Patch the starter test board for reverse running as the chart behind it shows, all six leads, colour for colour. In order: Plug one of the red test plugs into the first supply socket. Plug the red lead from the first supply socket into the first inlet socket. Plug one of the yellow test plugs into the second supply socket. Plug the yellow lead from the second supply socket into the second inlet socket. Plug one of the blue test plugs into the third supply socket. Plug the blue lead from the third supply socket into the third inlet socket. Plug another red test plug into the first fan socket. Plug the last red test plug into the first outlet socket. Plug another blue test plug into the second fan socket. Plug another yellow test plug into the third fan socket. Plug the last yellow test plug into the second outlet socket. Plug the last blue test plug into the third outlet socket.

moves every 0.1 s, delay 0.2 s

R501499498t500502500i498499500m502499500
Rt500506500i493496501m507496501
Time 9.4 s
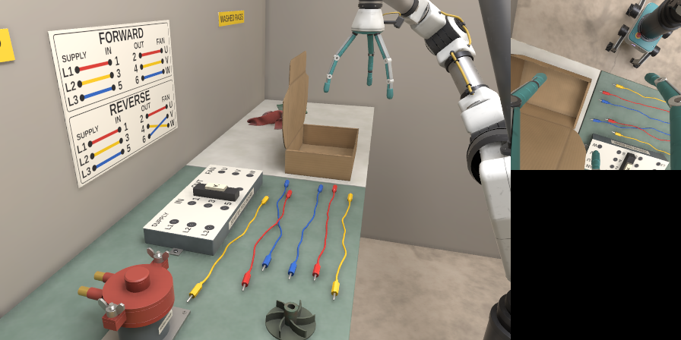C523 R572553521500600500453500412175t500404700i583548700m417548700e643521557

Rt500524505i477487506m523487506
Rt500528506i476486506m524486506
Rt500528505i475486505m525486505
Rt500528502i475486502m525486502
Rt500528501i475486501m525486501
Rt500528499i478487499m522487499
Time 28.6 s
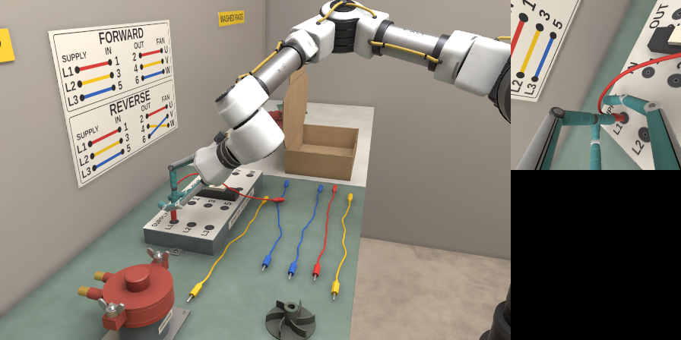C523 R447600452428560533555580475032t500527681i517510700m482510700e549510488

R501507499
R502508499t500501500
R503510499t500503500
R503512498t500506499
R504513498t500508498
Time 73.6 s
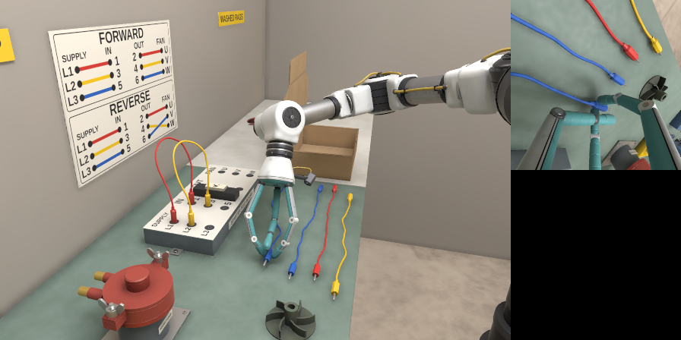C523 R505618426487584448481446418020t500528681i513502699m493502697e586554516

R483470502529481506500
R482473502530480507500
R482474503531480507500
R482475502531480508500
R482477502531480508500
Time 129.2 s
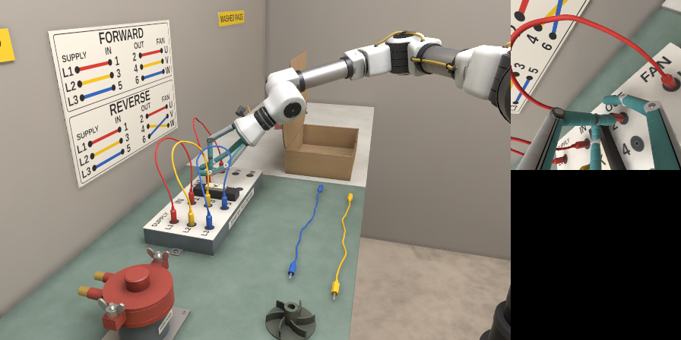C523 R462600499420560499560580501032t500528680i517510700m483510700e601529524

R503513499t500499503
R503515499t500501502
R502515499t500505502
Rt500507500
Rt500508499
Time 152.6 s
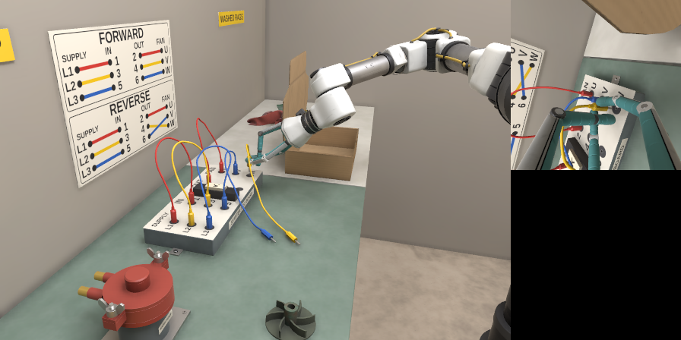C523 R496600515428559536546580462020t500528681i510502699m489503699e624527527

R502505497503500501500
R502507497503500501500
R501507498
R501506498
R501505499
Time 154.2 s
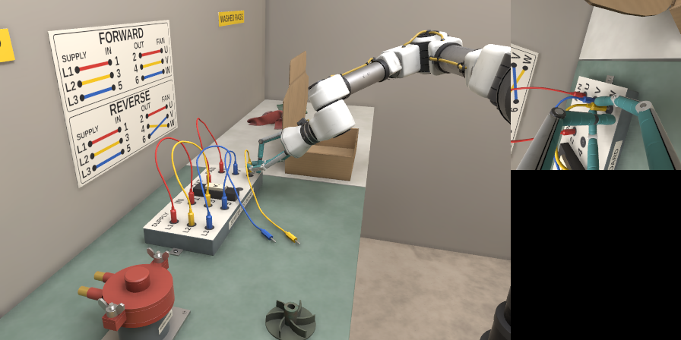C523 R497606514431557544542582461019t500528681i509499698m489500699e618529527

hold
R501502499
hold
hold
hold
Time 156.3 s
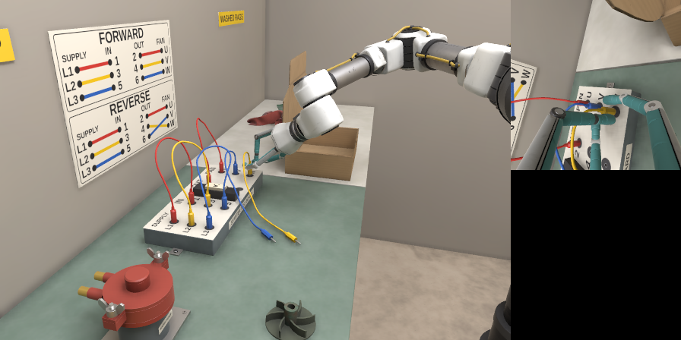C523 R494601516441559555541581458032t500528681i518510700m483510700e605526525

R497504501
R500506500
R501508500
R501508500
R502509499
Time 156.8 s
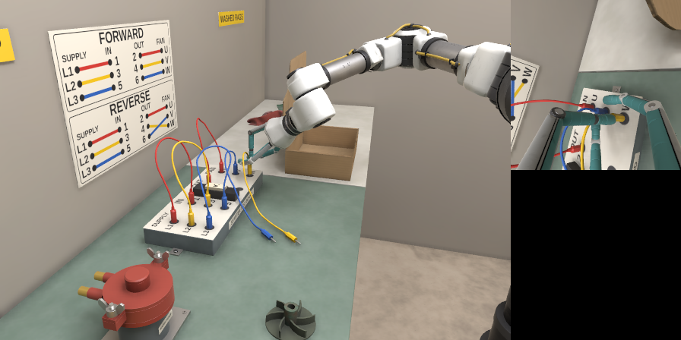C523 R491600518441560554545580460032t500528681i518510700m483510700e604525525

R502511499t500502499
R503513499t500505498
R503514499t500508497
R502511499t500510496
Rt500510496
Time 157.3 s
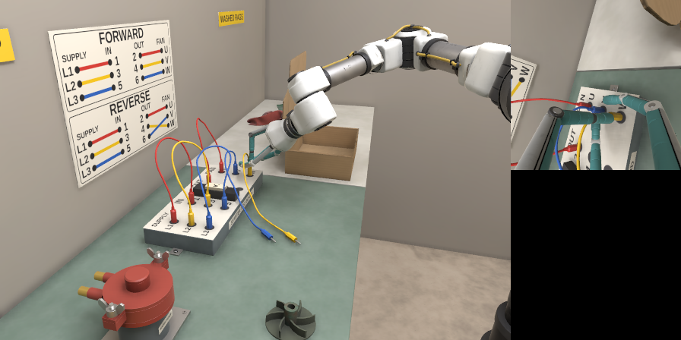C523 R492602518441560554545580460031t500525682i518510700m483510700e604526525

Rt500511495
Rt500512493
Rt500513491
Rt500514489
R503505499t500515488e501499500
R505496497t500515488e505497501
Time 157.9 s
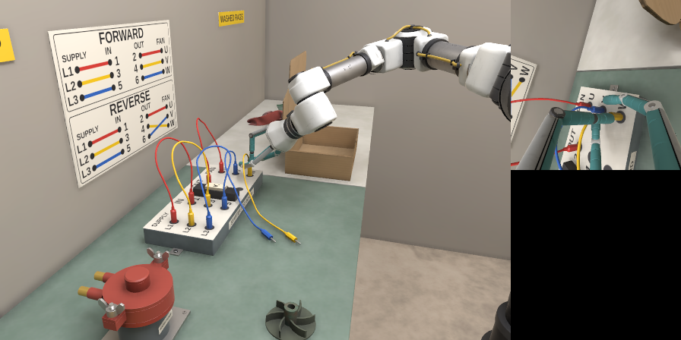C523 R492602518441560554544580460032t500527682i518510700m483510700e604526525

R513486489e510494502
R524477478500500500500t500506496e514492502
R531471466496501497500t500491508
R532477457490502490500t500488510
R525485454483503483500t500490507
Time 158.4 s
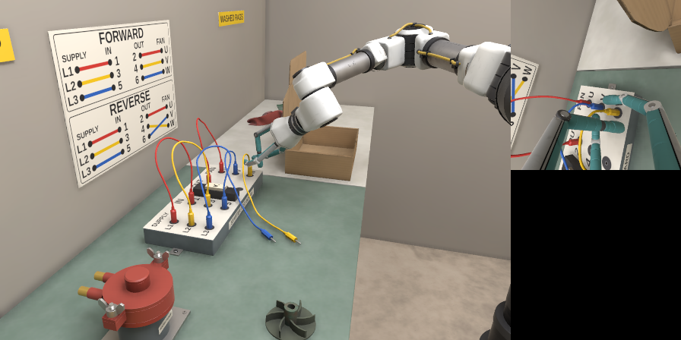C523 R496598514441561553545579459040t500540672i518510700m483510700e606524525

R517492454478503478500
R511496455475503476500t500498501
R508499456474503475500
R507501456473503475500
R507505456473503474500e472500492
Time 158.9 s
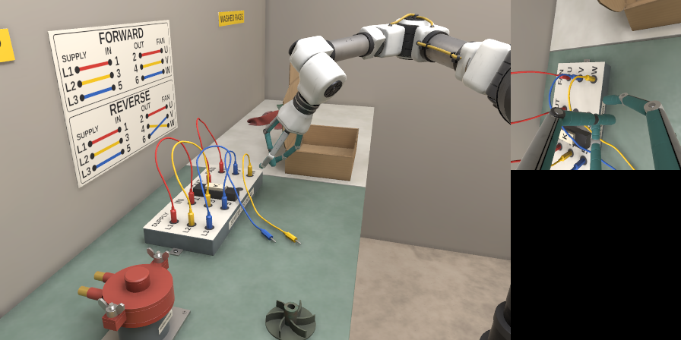C523 R507596493465587533561549437032t500528681i518510700m483510700e601518523

R508509455472503475500e473505492
R508513453473503475500
R509518452473503475500
R509523451473503475500
R509527451473503475500
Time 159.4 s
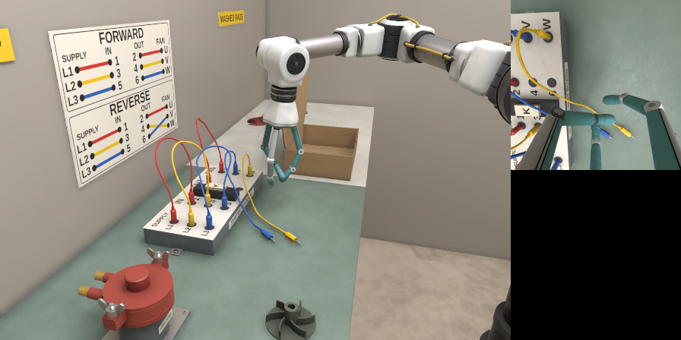C523 R511600475496600501567504426032t500528681i518510700m483510700e591519520

R509529451474503476500
R509527456477503479500
R507522464482503483500
R506515475487502488500
R504508485
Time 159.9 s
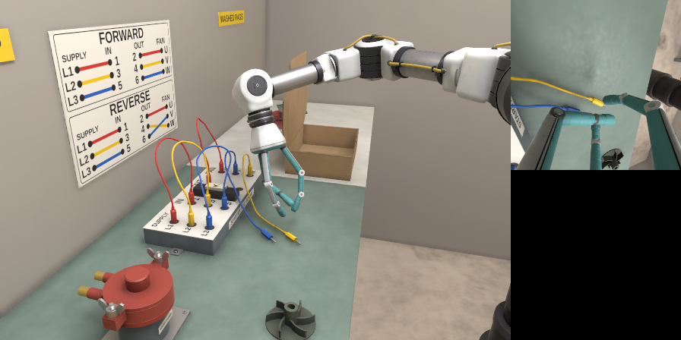C523 R517611454528590465557456430032t500528681i518510700m483510700e578531515

hold
hold
hold
hold
hold
hold
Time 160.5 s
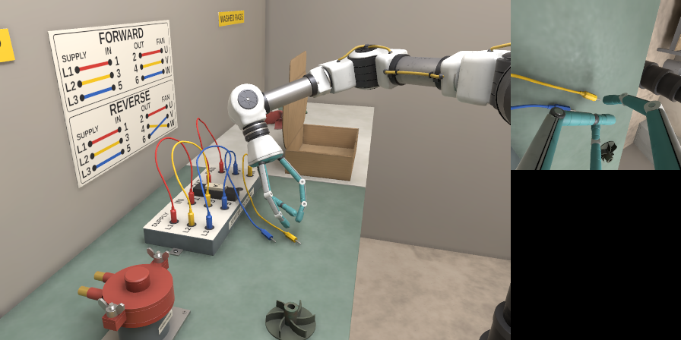C523 R518613448534584457552445434032t500528681i518510700m483510700e574537513

hold
R501499499
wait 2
R500506501500502500500
R499512502500504500500
R499519503500505500500
R499521503500504500500
R499520501
R500516500
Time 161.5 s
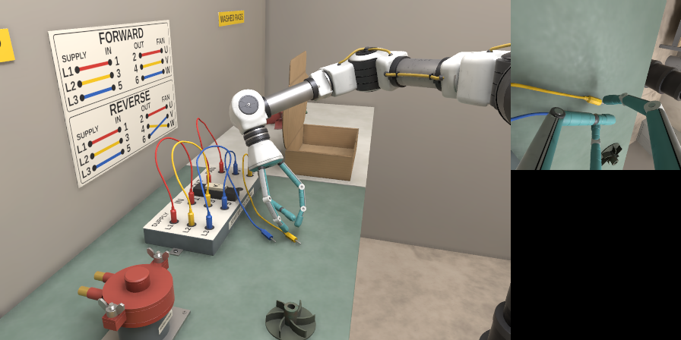C523 R517618449532584456549445432032t500528681i518510700m483510700e575538514

R500510499
R500504499501501501500
hold
hold
R501499499500500500500i499500500
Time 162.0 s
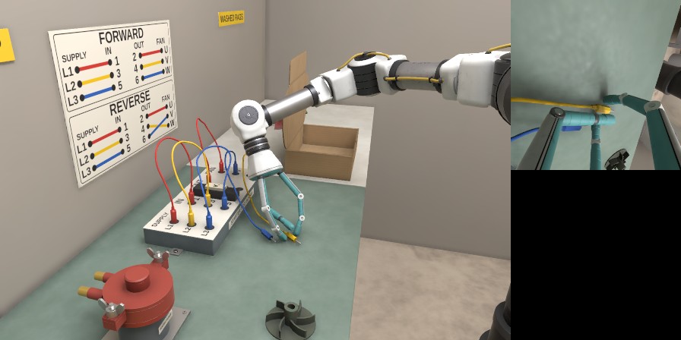C523 R517623450531584456548446431032t500528681i518510700m483510700e575541514

hold
Ri491495500m512493497
Ri488493497
Ri487492496m513492496
Ri488492495m513493496
hold
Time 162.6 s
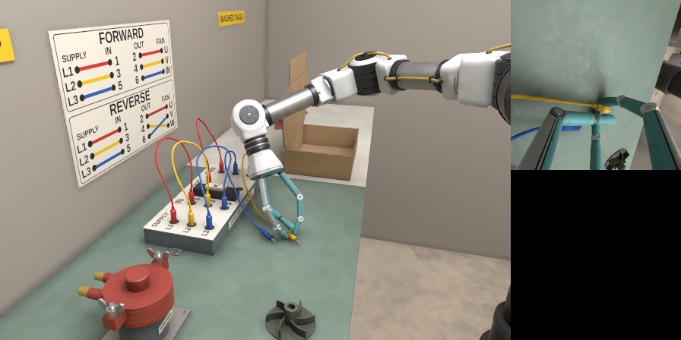C523 R517623449531584455548445431022t500528681i512507700m490505698e576541514

Rm514495496
Rm515496495
Rm516497495
hold
hold
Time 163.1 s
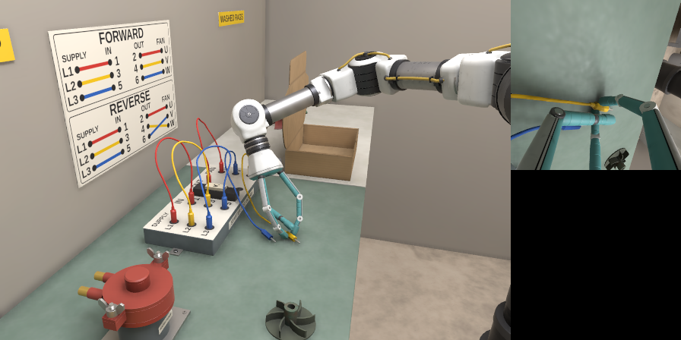C523 R517623449531584455548445431020t500528681i512505699m492503698e575541514

R501490500
R501478500501500501500e503487503
R499461503504497506500
R499451508508494512500
R497454514513491519500
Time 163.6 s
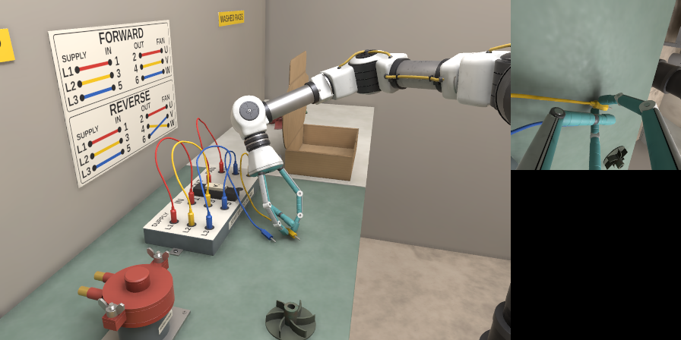C523 R517619450531584456548446431020t500528681i514503699m493502698e576540514

R497461519516488524500
R496469522518487528500
R496472523519486529500
R495475523519486530500
R495478524520485530500
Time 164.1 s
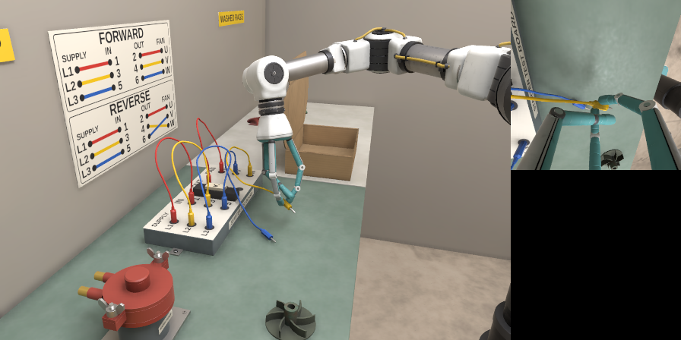C523 R514604458508597477570478432020t500528681i514503699m494502698e584527518

R494484525520485530500
R493489527520485530500e545497513
R491494528519486530500e547502512
R489499530519486530500
R487504531519486530500
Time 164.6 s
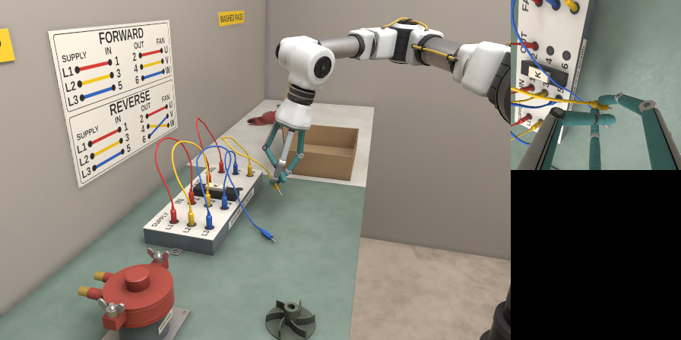C523 R509597471469595502581528449019t500528681i514503699m494502698e599522523

R485508533520486530500
R481511533519486530500
R477512532518487528500
R471510526514490521500
R465508519509493514500
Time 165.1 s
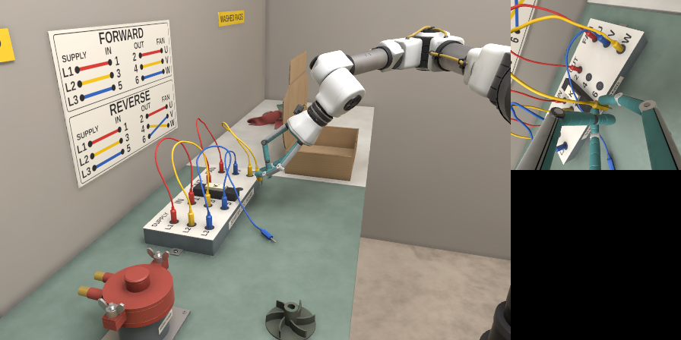C523 R500599486431571515567570478019t500528681i514503699m494502697e618527526

R462505513505497507500e479501499
R462503508e472499498
R465502506e472497498
R470502505e475499497
R480501503e484499498
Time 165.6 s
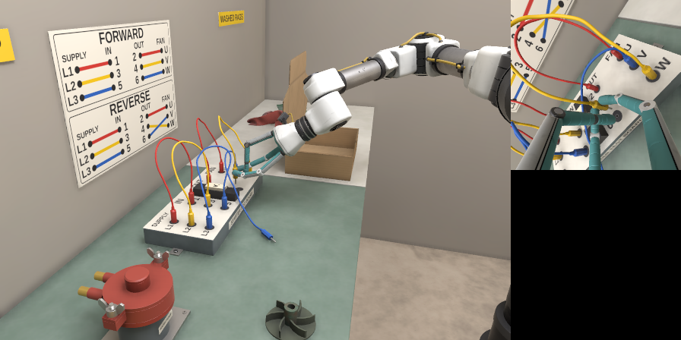C523 R485601493420557516557582491019t500528681i514503699m494502698e616530526

hold
hold
R500498499
hold
hold
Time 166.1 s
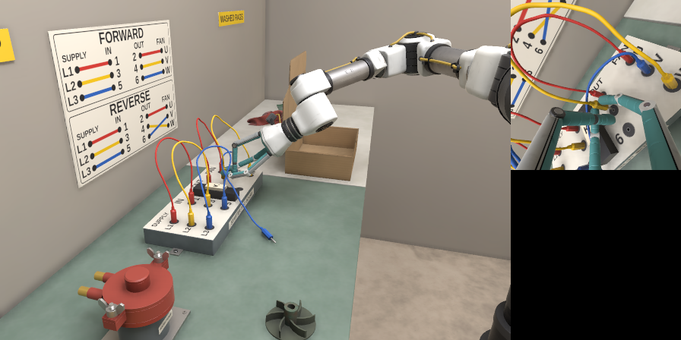C523 R478602495420557517557582491019t500528681i514503699m494502698e609530526

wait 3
R500498498
hold
hold
R501499497501500499500m509498498
R501499496501500497500m514496496
R501501496m517497495
R500502497m520499493
R501504499m522501492
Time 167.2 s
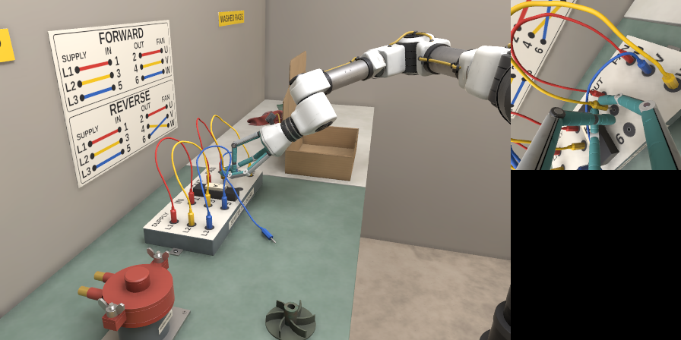C523 R478602494420558517557581491020t500528681i514503699m493501698e608529526

R501506499m523502491
R501507499
R501509499500499500500
R502509500500493500500
R503508501500487500500
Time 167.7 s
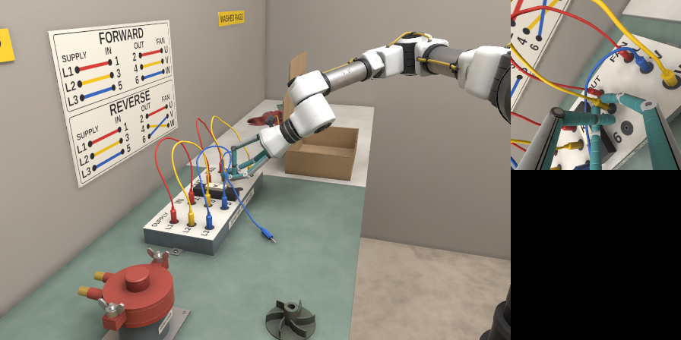C523 R478604494421559517559581491019t500528681i518504700m498501697e607530525

R504509503500483499500
R503509504500482500500e515493502
R501507504500487500500e509495501
hold
R501503501500497500500
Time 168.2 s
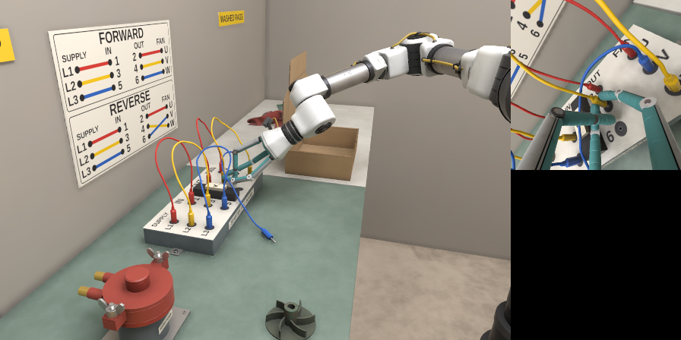C523 R479607494419559502559580503020t500528681i520499700m500498695e612529526

R501503500
Rm499504502
Rm499506503
Rm499509503
Rm507511501
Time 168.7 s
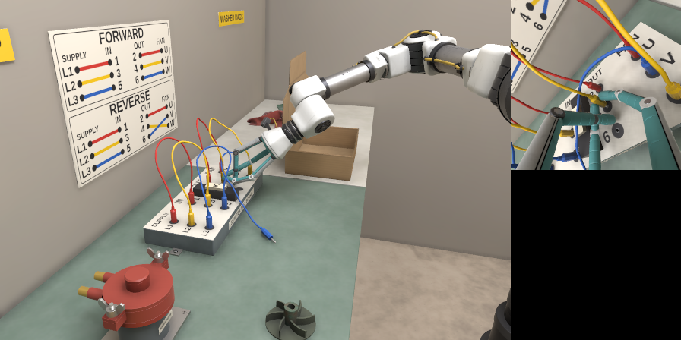C523 R479607494419559499559581505020t500528681i519499699m499498695e613529526

Rm515507497
Rm522502492
hold
hold
R501502498500504499500m510489494
